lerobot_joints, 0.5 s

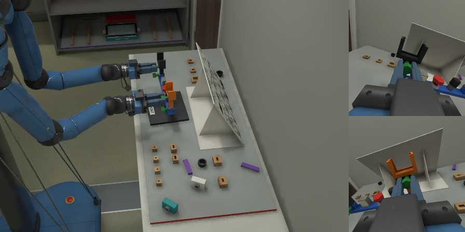R joints -48 13 65 -103 -44 114, 584 116 187, 100 9 0, 9 -99 -12, 20. L joints 25 -7 86 117 -23 -112, 573 355 171, 100 7 0, 7 -99 13, 20. Torso joints 751. Base. Camera 467 -1186 1348, 9 71 -70, 99 -13 0
{"right_j1.pos": -47.7, "right_j2.pos": 12.7, "right_j3.pos": 65.4, "right_j4.pos": -102.5, "right_j5.pos": -43.6, "right_j6.pos": 113.9, "right_grip.pos": 22, "left_j1.pos": 24.7, "left_j2.pos": -7.0, "left_j3.pos": 85.9, "left_j4.pos": 116.8, "left_j5.pos": -23.3, "left_j6.pos": -111.6, "left_grip.pos": 22, "t1.pos": 750.6, "forward.pos": 0.0, "left.pos": 0.0, "turn_left.pos": 0.0}

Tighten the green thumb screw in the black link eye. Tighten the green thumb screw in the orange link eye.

{"right_j1.pos": -47.7, "right_j2.pos": 12.7, "right_j3.pos": 65.3, "right_j4.pos": -103.2, "right_j5.pos": -43.6, "right_j6.pos": 157.7, "right_grip.pos": 10, "left_j1.pos": 25.0, "left_j2.pos": -7.0, "left_j3.pos": 86.0, "left_j4.pos": 115.7, "left_j5.pos": -23.6, "left_j6.pos": -152.9, "left_grip.pos": 10, "t1.pos": 750.7, "forward.pos": 0.2, "left.pos": 0.0, "turn_left.pos": 0.0}
